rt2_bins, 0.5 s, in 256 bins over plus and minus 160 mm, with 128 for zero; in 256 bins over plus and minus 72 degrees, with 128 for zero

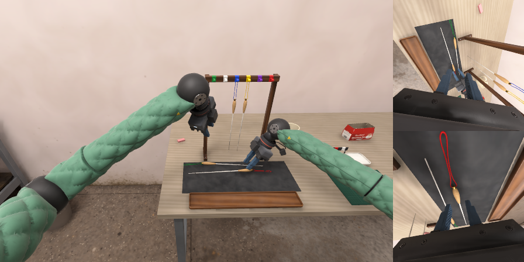R 800 -336 49, 3 48 -88, -100 7 0, 32. L 745 -136 287, 40 -30 -87, 73 -47 50, 32. Camera 154 -16 664, 83 -11 -54, -13 -99 0

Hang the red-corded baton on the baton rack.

0 128 126 117 128 128 127 191 128 128 128 128 128 128 180
